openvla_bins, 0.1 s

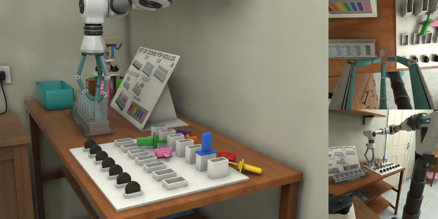R -226 -38 1271, -1 97 24, -14 24 -96, 16, tips 0 -17 199, 15 9 199, -8 4 197. Base. Camera 419, 0 -97 -25

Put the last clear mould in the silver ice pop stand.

124 124 142 125 128 133 2 128 128 128 128 128 128 128 128 128 128 128 128
